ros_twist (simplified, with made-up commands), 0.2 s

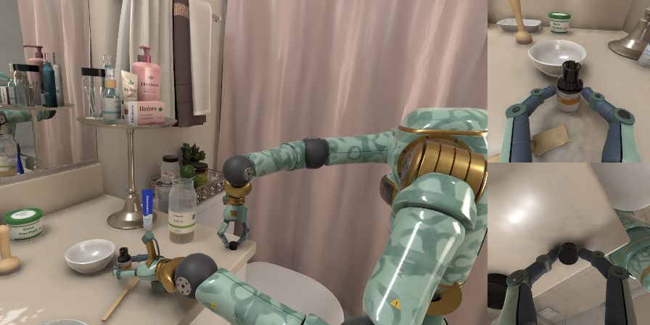R 401 150 13, 0 0 -100, -57 -82 0, 18, tips 0 -15 96, 0 14 96. L 520 347 26, 96 -6 -26, -6 -100 0, 24, tips 0 18 96, 0 -17 96. Camera 126 686 359, 43 -87 -25, -89 -46 7

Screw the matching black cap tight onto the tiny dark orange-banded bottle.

right_twist: {linear: {x: 0.000, y: 0.000, z: 0.000}, angular: {x: 0.00, y: 0.00, z: 0.00}}
right_gripper: {position: 0.002}
right_thumb: {thumb_x: 0.000, thumb_y: 0.015, thumb_z: 0.001}
right_index: {index_x: 0.000, index_y: -0.010, index_z: 0.005}
left_twist: {linear: {x: 0.000, y: 0.000, z: 0.000}, angular: {x: 0.00, y: 0.00, z: 0.00}}
left_gripper: {position: 0.007}
left_thumb: {thumb_x: 0.000, thumb_y: -0.017, thumb_z: 0.000}
left_index: {index_x: 0.000, index_y: 0.006, index_z: 0.001}
